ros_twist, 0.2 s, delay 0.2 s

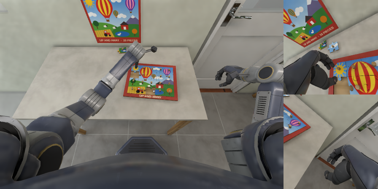R 437 -427 138, 1 0 -100, 100 0 1, 26, tips 15 27 124, 23 67 125, 6 67 125, -10 40 66, -21 39 60. L 619 44 78, 1 0 -100, -95 -32 -1, 26, tips 15 -26 125, 24 -67 125, 7 -68 125, -10 -40 66, -21 -39 60. Base. Head 0 62. Camera 90 -2 637, 47 0 -88, 0 -100 0

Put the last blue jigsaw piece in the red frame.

right_twist: {linear: {x: 0.015, y: 0.001, z: -0.007}, angular: {x: 0.00, y: 0.00, z: 0.00}}
right_gripper: {position: 0.026}
right_thumb: {thumb_x: 0.000, thumb_y: 0.000, thumb_z: 0.000}
right_index: {index_x: 0.000, index_y: 0.000, index_z: 0.000}
right_middle: {middle_x: 0.000, middle_y: 0.000, middle_z: 0.000}
right_ring: {ring_x: 0.000, ring_y: 0.000, ring_z: 0.000}
right_little: {little_x: 0.000, little_y: 0.000, little_z: 0.000}
left_twist: {linear: {x: 0.014, y: 0.001, z: -0.010}, angular: {x: 0.00, y: 0.00, z: 0.00}}
left_gripper: {position: 0.027}
left_thumb: {thumb_x: 0.000, thumb_y: 0.000, thumb_z: 0.000}
left_index: {index_x: 0.000, index_y: 0.000, index_z: 0.000}
left_middle: {middle_x: 0.000, middle_y: 0.000, middle_z: 0.000}
left_ring: {ring_x: 0.000, ring_y: 0.000, ring_z: 0.000}
left_little: {little_x: 0.000, little_y: 0.000, little_z: 0.000}
cmd_vel: {linear: {x: 0.210, y: 0.018}, angular: {z: 0.00}}
head: {pan: 0.00, tilt: 0.00}
